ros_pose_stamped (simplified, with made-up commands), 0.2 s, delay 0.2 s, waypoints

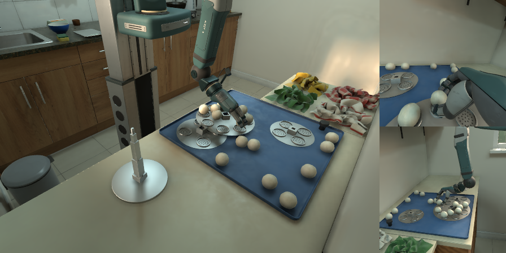R 536 -102 54, 54 27 -80, 63 -76 17, 33, tips 14 21 124, 21 68 125, 4 69 125. Base. Camera 701 -770 494, -40 70 -59, 85 52 3
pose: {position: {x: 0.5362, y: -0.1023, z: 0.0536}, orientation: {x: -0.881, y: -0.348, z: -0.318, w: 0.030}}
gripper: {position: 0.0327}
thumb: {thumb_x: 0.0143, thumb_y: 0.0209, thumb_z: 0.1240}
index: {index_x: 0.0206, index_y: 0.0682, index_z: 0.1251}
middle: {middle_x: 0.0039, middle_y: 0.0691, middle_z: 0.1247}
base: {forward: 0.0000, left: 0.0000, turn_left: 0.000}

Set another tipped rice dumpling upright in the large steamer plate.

pose: {position: {x: 0.5355, y: -0.0999, z: 0.0431}, orientation: {x: -0.885, y: -0.321, z: -0.332, w: 0.054}}
gripper: {position: 0.0289}
thumb: {thumb_x: 0.0143, thumb_y: 0.0229, thumb_z: 0.1240}
index: {index_x: 0.0206, index_y: 0.0672, index_z: 0.1251}
middle: {middle_x: 0.0039, middle_y: 0.0691, middle_z: 0.1257}
